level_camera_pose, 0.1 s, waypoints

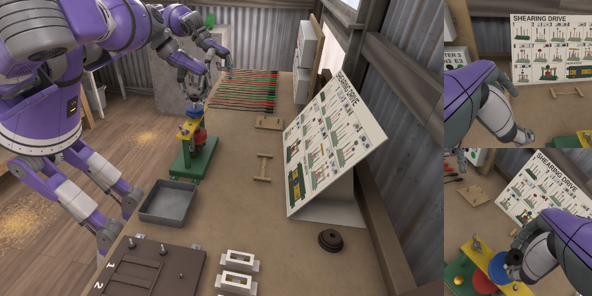R -82 310 714, -1 100 0, 100 1 5, 25, tips 15 27 124, 24 67 125, 6 66 125, -10 43 56. L -9 317 905, -1 82 -57, -100 0 2, 41, tips 15 -8 124, 15 -85 125, 7 -44 74, -10 -40 66. Base. Camera 529, 0 58 82, 100 0 0
R479577429499600500600501505025t500500500i500500500m500500500r500500500 L498579476499582443400500502041t500500500i500500500m500500500r500500500 B500500500

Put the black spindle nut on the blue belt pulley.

R479577428499600500600501505010t500509498i499497499m500496499 L498579476499582443400500502042i500499500m500500499
